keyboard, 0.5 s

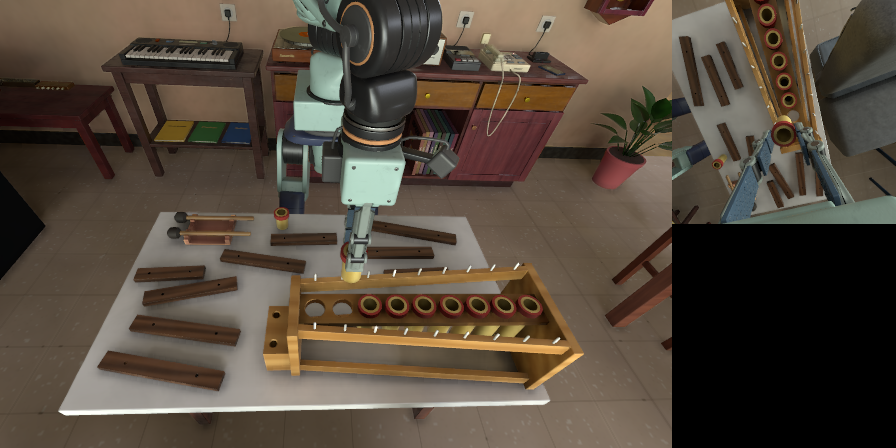R 46 354 309, -1 100 1, 3 1 -100, 38. Base. Camera 1376, 4 71 71, 100 -5 0

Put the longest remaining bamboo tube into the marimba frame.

> a7 f37 s20 x8
